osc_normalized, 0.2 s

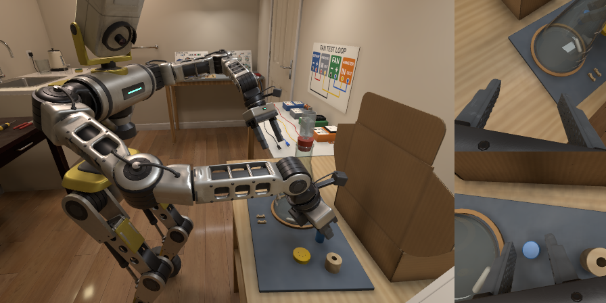R 679 -179 52, 44 30 -85, 56 -83 0, 36. L 538 63 165, 47 -33 -82, -56 -83 1, 70. Camera 555 -665 489, -20 87 -45, 98 22 -2

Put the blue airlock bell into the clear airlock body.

[0.003, 0.003, -0.002, 0.000, 0.000, 0.000, 0.34, 0.000, 0.000, 0.000, 0.000, 0.000, 0.000, -0.28]
